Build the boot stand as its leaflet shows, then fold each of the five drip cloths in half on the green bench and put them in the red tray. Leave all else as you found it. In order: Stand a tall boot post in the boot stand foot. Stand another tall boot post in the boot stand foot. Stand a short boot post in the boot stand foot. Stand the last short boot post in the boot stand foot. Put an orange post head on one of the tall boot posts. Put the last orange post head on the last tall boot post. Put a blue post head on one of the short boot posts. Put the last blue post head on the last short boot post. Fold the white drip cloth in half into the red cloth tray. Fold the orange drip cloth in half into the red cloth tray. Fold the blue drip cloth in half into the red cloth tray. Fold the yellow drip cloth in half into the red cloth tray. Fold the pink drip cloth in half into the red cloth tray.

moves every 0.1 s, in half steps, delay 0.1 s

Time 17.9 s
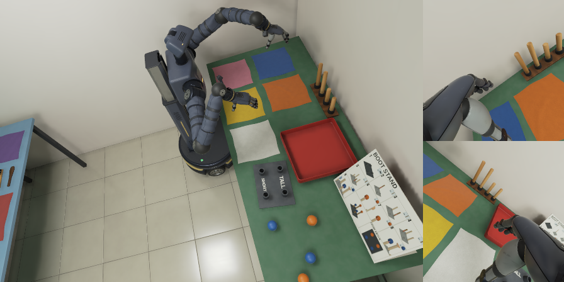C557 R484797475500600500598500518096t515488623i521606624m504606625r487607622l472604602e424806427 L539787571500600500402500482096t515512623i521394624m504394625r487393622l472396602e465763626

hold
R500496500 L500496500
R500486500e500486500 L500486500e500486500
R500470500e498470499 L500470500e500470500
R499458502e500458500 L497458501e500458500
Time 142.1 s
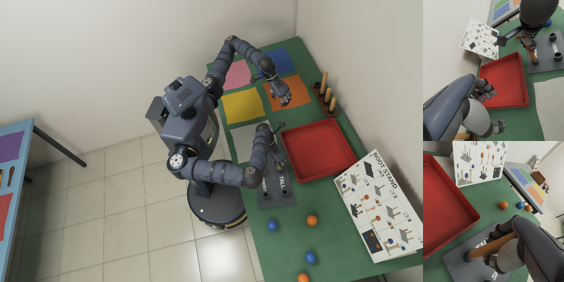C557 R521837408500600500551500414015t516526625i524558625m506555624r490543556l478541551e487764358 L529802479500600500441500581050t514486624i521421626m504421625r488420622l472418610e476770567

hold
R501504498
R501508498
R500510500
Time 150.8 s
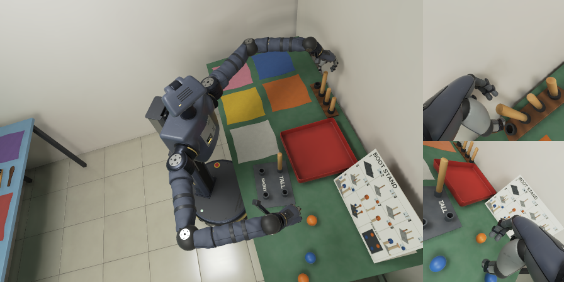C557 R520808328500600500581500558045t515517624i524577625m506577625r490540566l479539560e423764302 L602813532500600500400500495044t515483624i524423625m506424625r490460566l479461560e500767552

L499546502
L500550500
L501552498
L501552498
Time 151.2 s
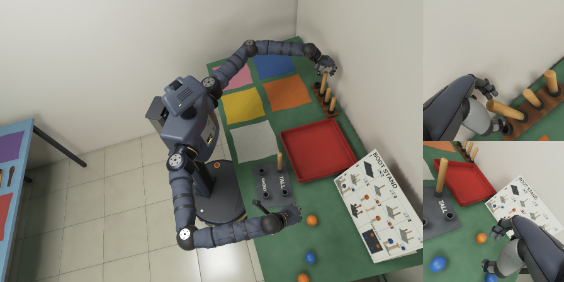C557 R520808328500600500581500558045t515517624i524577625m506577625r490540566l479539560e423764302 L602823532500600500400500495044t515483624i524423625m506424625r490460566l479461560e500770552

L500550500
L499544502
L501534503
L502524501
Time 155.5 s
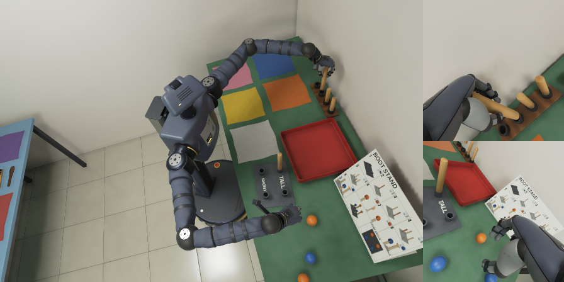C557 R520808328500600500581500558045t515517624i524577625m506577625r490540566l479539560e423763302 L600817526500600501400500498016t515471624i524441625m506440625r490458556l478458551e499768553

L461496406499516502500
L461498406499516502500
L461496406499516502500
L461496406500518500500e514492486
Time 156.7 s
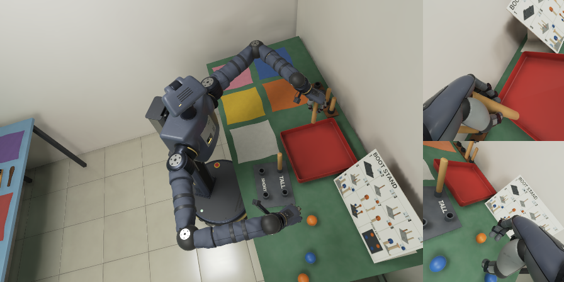C557 R520808328500600500581500558045t515517624i524577625m506577625r490540566l479539560e423764303 L574813464500600501406500535016t515471624i524441625m506440625r490457556l478458551e509765542

L461496406500516500500e531486452
L461498406500518500500
L461496406498516499500
L460496408498516499500
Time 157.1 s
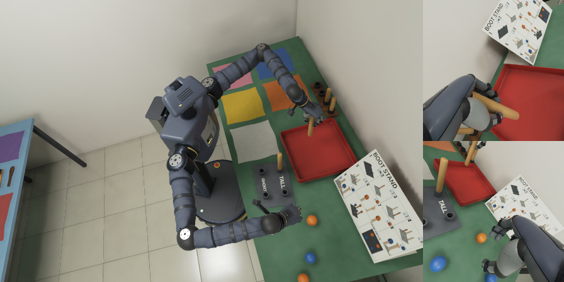C557 R520808328500600500581500558045t515517624i524577625m506577625r490540566l479539560e423764303 L567812446500600501410500545016t515471624i524441625m506440625r490457556l478458551e516763531

L458496407500516500500
L457498409500516500500
L455500410500514500500
L450500411500514500500
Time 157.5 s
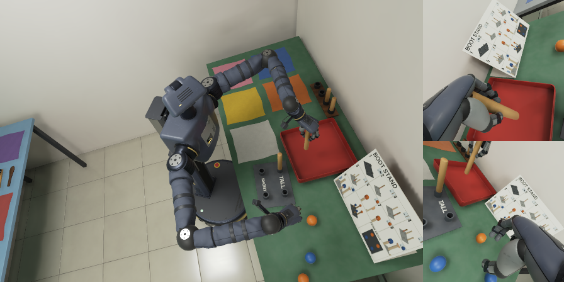C557 R520808328500600500581500558045t515517624i524577625m506577625r490540566l479539560e423764303 L557812424500600501417500556016t515471624i524441625m506440625r490457556l478458551e522762517

L448502412498514499500
L444504415498514499500
L444506417500512500500e509490426
L441506418500512500500e506492423
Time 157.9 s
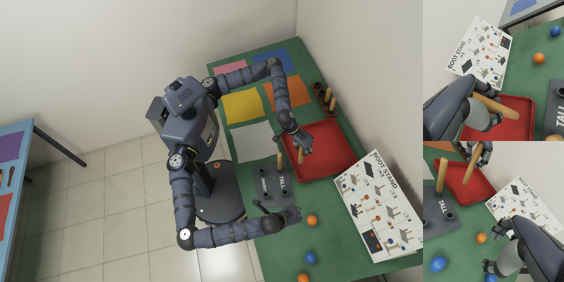C557 R520808327500600500581500558045t515517624i524577625m506577625r490540566l479539560e423764303 L548812407500600500423500563016t515471624i524441625m506440625r490457556l478458551e526762502

L439506417500512500500
L440506420499512502500
L444506423498512499500
L450514434498510499500
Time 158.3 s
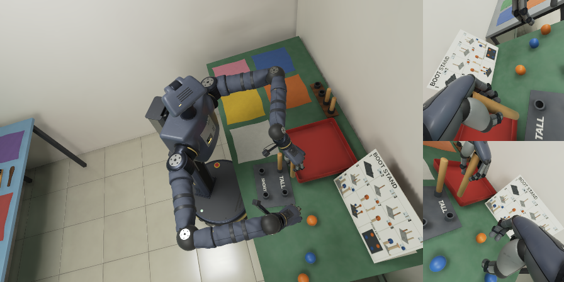C557 R520808327500600500581500558045t515517624i524577625m506577625r490540566l479539560e423764302 L533814387500600501430499571016t515471624i524441625m506440625r490457556l478458551e526761485

L460528447500508500500
L473538464500506500500
L486542482
L496540494
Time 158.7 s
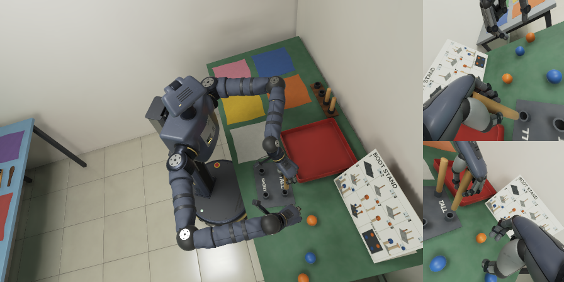C557 R519808327500600500581500558045t515517624i524577625m506577625r490540566l479539560e423764303 L525819375500600501434500575016t515471624i524441625m506440625r490457556l478458551e525764473

L498530499t500483495i498510496m500507497
L497520501
hold
L500500500
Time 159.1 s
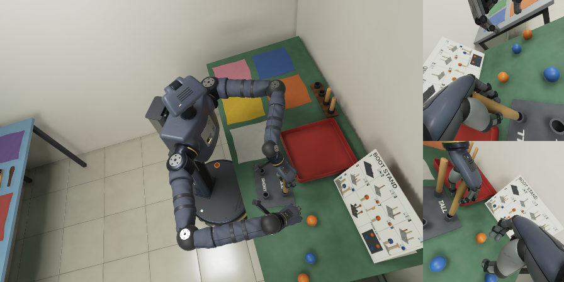C557 R520808328500600500581500558045t515517624i524577625m506577625r490540566l479539560e423764302 L524826374500600500434500575016t514471624i524442625m506439625r490457556l478458551e525767471

hold
hold
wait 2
L497502501
L497506501
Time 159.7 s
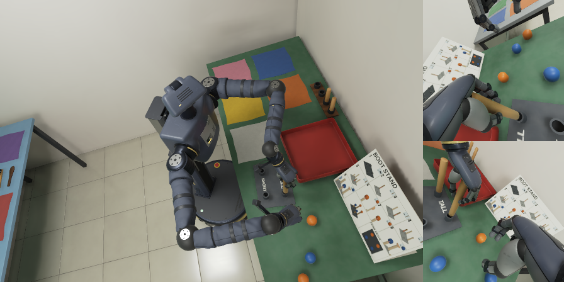C557 R520808327500600500581500558045t515517624i524577625m506577625r490540566l479539560e423764302 L524826374500600500434500576016t514471624i524442625m506439625r490457556l478458551e525768471

L496508500
L496506500
L497506501
L499506502
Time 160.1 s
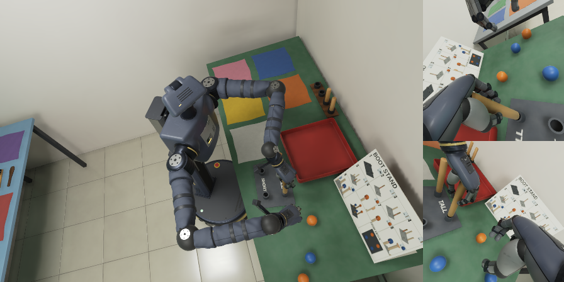C557 R520808327500600500581500558045t515517624i524577625m506577625r490540566l479539560e423764302 L523828374500600500434500576016t514471624i524442625m506439625r490457556l478458551e525768471

L500508500
L500508500t502483495
L500510500
L500510500
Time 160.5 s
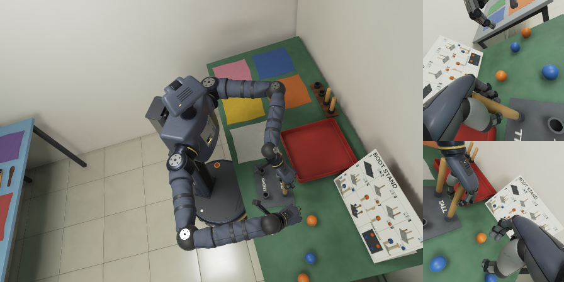C557 R520808327500600500581500558045t515517624i524577625m506577625r490540566l479539560e423764302 L523830374500600500434500576016t514471624i524442625m506439625r490457556l478458551e525769471

L500510500
L500510500
L501512503
L501512503
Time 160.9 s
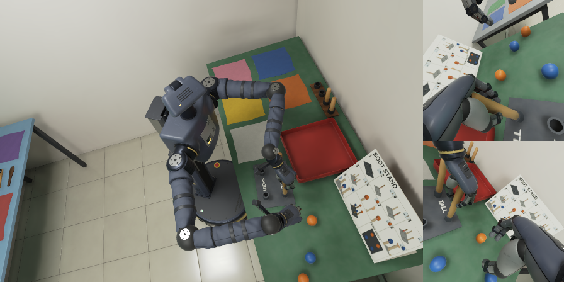C557 R520808327500600500581500558045t515517624i524577625m506577625r490540566l479539560e423764302 L523832374500600500434500576016t514471624i524442625m506439625r490457556l478458551e525771471

L500510500
L500510500
L500510500
L500512500
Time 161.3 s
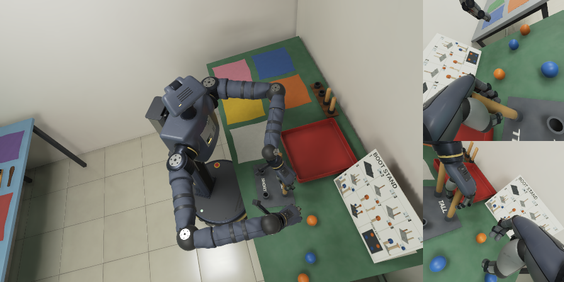C557 R520808327500600500581500558045t515517624i524577625m506577625r490540566l479539560e423764302 L524835374500600501435500576016t514471624i524442625m506439625r490457556l478458551e525772471

L500510500
L500510500
L500510500
L500512500
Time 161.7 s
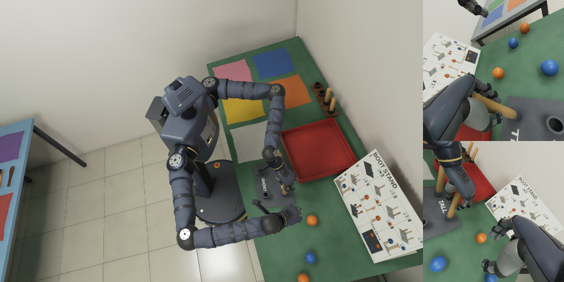C557 R520808327500600500581500558045t515517624i524577625m506577625r490540566l479539560e423764302 L524837374500600500434500576016t514471624i524442625m506439625r490457556l478458551e525773470

L500512500t503483495i498510496
L499514502
L500500500
hold
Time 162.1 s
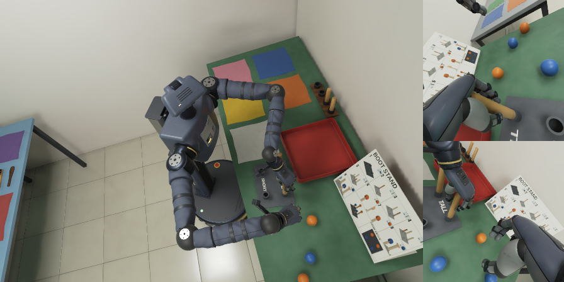C557 R519807328500600500581500558045t515517624i524577625m506577625r490540566l479539560e423764302 L524838374501600500434500576016t514472624i524442625m506440625r490457556l478458551e525774470

L500500500
hold
hold
hold
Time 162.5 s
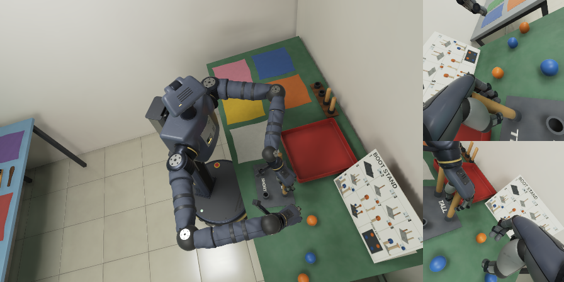C557 R520808327500600500581500558045t515517624i524577625m506577625r490540566l479539560e423764302 L524838374500600500434500576016t515472624i524442625m506440625r490457556l478458551e525774470

L502504501
L502510501
L499514502
L499518502
L499522502
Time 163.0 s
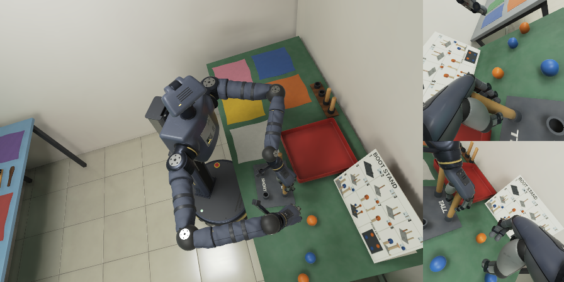C557 R519807328500600500581500558045t515517624i524577625m506577625r490540566l479539560e423764302 L524838374501600500434500576016t515472624i524442625m506440624r490457556l478458551e525774470

L499524502
L501522503
L501526503i499507498m500506499
Lt501481495i499506499m500507498
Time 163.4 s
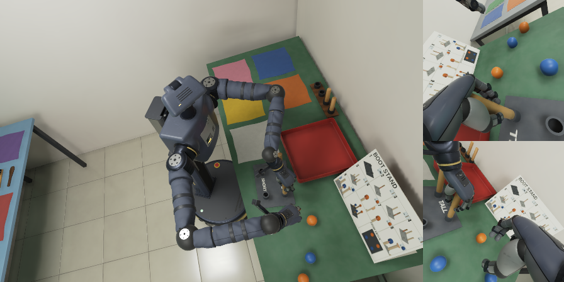C557 R519807328500600500581500558045t515517624i524577625m506577625r490540566l479539560e423764302 L523839374500600500434501576015t516472624i523444624m506440624r490457556l478458551e525775470

hold
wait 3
L500520504
L500514504
L501508503
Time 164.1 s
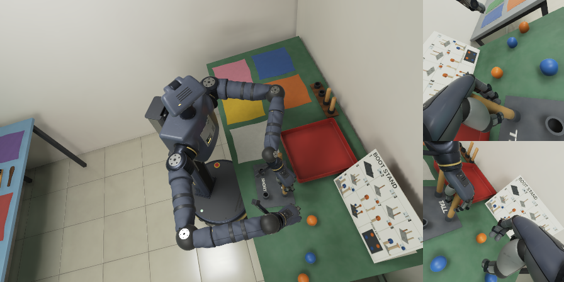C557 R519807328500600500581500558045t515517624i524577625m506577625r490540566l479539560e423764302 L523839374500600500434500576015t516472625i524444625m507440625r490457556l478458551e525775470

L501502503
L501498503
L501496503
L502494501
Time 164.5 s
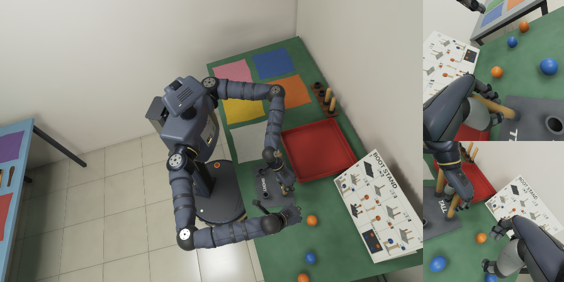C557 R520808327500600500581500558045t515517624i524577625m506577625r490540566l479539560e423764303 L523839374500600500434500576015t516472625i524444625m507440625r490457556l478458551e525775470

L500492500
L500492500
L500494500
hold
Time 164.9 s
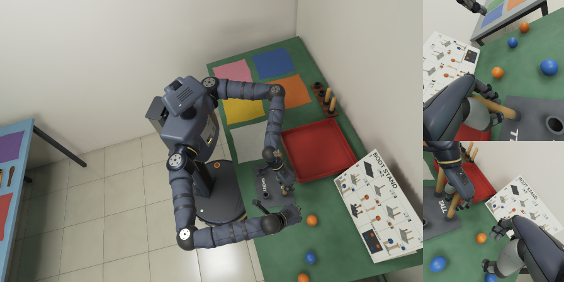C557 R520808327500600500581500558045t515517624i524577625m506577625r490540566l479539560e423764303 L523838374500600500434500575015t516472625i524444625m507439625r490457556l478458551e525774470

L500498500
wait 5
L502498501
L502496501
L500494500
hold
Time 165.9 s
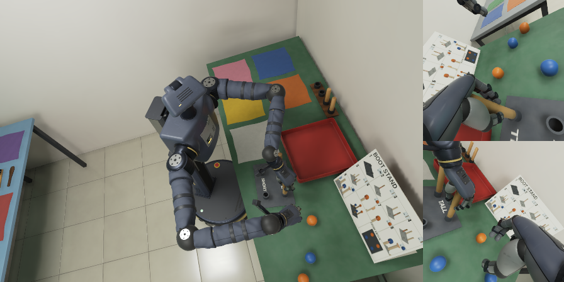C557 R520808327500600500581500558045t515517624i524577625m506577625r490540566l479539560e423764302 L524837374500600500434500576015t516472625i524444625m507440625r490457556l478458551e525773470

hold
L499498502
hold
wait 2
L502504501
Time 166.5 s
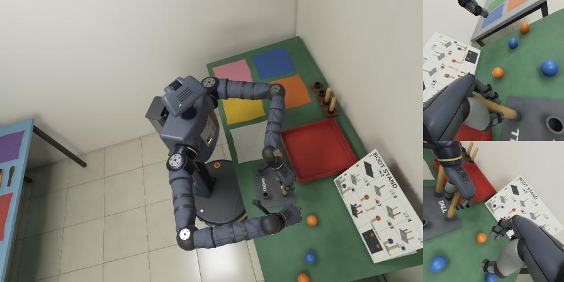C557 R520808327500600500581500558045t515517624i524577625m506577625r490540566l479539560e423764302 L523836374500600500434500576015t516472625i524444625m507439625r490457556l478458551e525773471

L502510501
L500512500
L500512500
L500510500
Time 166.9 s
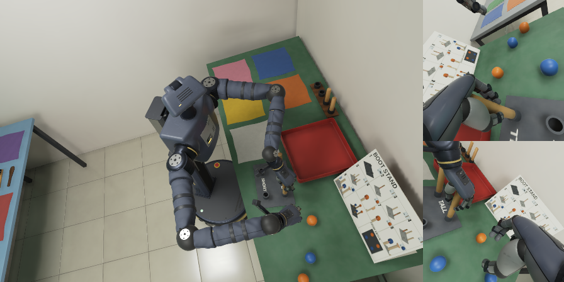C557 R520808327500600500581500558045t515517624i524577625m506577625r490540566l479539560e423764302 L524838374500600500434500576015t516472625i524444625m507439625r490457556l478458551e525774470

L500508500
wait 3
L500500500
hold
hold
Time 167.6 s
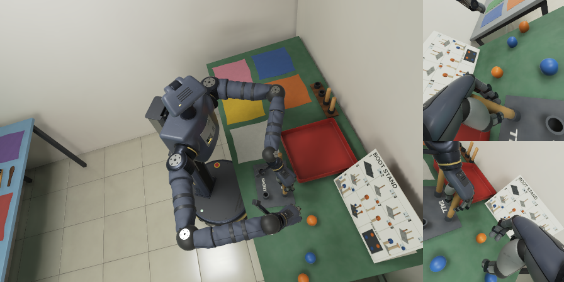C557 R519808328500600500581500558045t515517624i524577625m506577625r490540566l479539560e423764302 L524839374500600501434500575015t516472625i524444625m507440625r490457556l478458551e525775470

hold
hold
L500500500t500482494m499508496
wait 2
Lt500487496i499504498m500506497
Lt500496499i500501499m500502499
Lt500501500i500499500m500499500
Lt500502500i500498500m500498500
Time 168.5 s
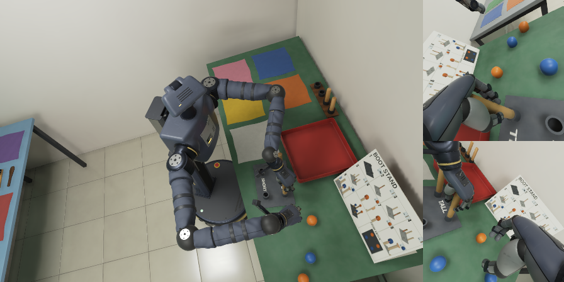C557 R520808327500600500581500558045t515517624i524577625m506577625r490540566l479539560e423764302 L523839374500600500434500576015t516472625i524444625m506439625r490457556l478458551e525775470

Lt500503500i500496500m500496500
Lt500504500i500494500m500495500
Lt499511499i500484500m500488500r500501502l500501501
Lt499509499i500484500m500488500r500502506l501502505
Lt499505500r500501505l500502504
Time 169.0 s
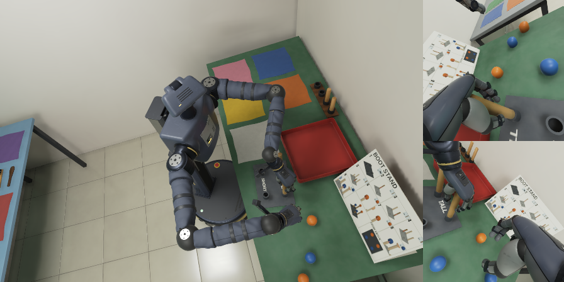C557 R520808327500600500581500558045t515517624i524577625m506577625r490540566l479539560e423764302 L524839374500600500434500575029t516478625i524436625m506433625r490457556l478458551e525775470

Lr501503505l501501506
Lr501502504
Lt500499500l501501504
Lr500500502l500500502
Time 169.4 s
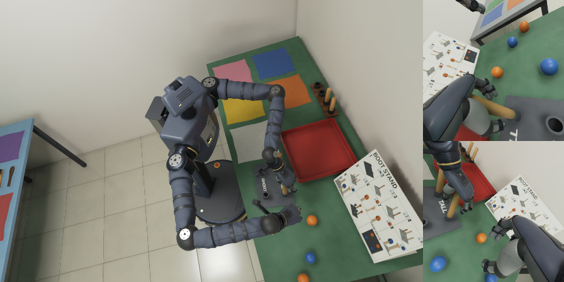C557 R520808327500600500581500558045t515517624i524577625m506577625r490540566l479539560e423764302 L524839374500600500434500576045t515484624i524424625m506424625r490460562l478460556e525775470

hold
Lr499499501
hold
Lr500499501
L500498500
L499492502
L501482503
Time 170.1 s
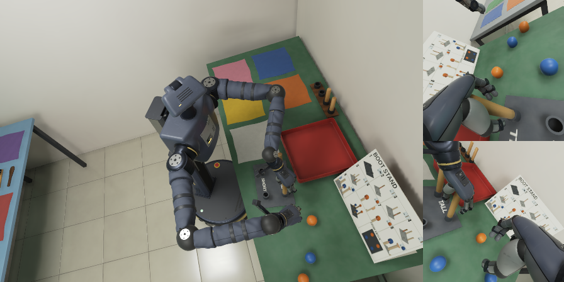C557 R520808327500600500581500558045t515517624i524577625m506577625r490540566l479539560e423764302 L523839374500600500434500576044t515483624i524424625m506424625r490460566l478460559e525774470

L502468501
L500452500
L500436500
L499426502
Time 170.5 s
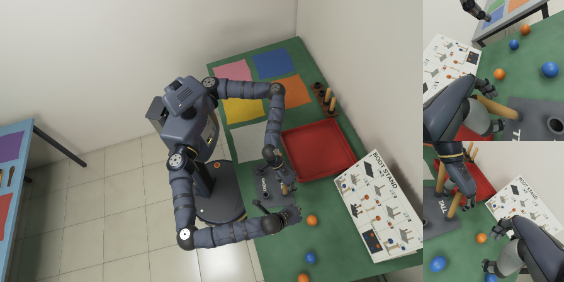C557 R520808327500600500581500558045t515517624i524577625m506577625r490540566l479539560e423764302 L524832374500600500434500576044t515483624i524424625m506424625r490460566l478460559e525771471

L499414502
L504408506
L521424529500496500500
L539448555500492500500
